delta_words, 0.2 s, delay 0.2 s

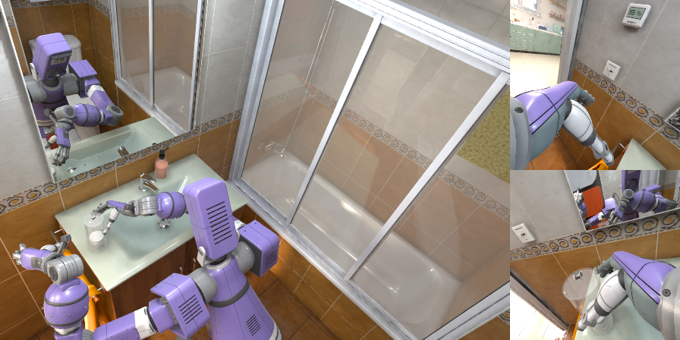R -397 1164 824, -59 65 -48, -63 0 78, 93, tips 15 -7 124, 21 100 126, 3 101 125, -13 101 122. L -500 1050 622, -21 62 76, 96 0 27, 96, tips 15 12 123, 21 -106 124, 4 -106 125, -13 -107 122. Camera 2209, 14 67 73, 98 -20 0

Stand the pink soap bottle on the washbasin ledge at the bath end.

R right 53 up 52 away 51 cw 3 close 1t500501500i500499500m500501500r500500500 L right 0
